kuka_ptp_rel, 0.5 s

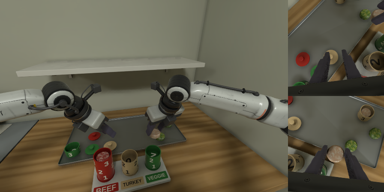R joints 92 44 -82 104 74 -81 -132, 561 -171 111, 43 9 -90, 22 -98 0, 48. L joints 103 28 -98 90 -89 57 19, 585 20 119, 37 -38 -85, -71 -71 0, 34. Torso joints 342. Base. Camera 159 -23 465, 88 -22 -41, -24 -97 0

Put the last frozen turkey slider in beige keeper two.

R: PTP_REL {A1 2.98, A2 -10.36, A3 -0.43, A4 3.40, A5 1.62, A6 -2.40, A7 6.22}
R: GRIP(43.3)
L: PTP_REL {A1 -3.03, A2 -3.94, A3 -4.42, A4 -16.16, A5 -3.15, A6 -2.35, A7 6.35}
SET_torso({t1 1.4})
